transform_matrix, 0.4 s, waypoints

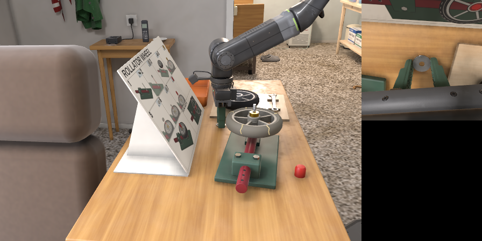R 696 -164 13, 0 0 -100, -15 -99 0, 30. Camera 952 790 457, -12 -91 -41, -99 15 -4
matrix: 0.988 -0.155 0.003 0.696 -0.155 -0.988 0.003 -0.164 0.002 -0.004 -1.000 0.013; gripper: 0.030

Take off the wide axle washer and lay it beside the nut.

matrix: 0.988 -0.154 0.003 0.696 -0.154 -0.988 0.003 -0.164 0.003 -0.004 -1.000 0.013; gripper: 0.048
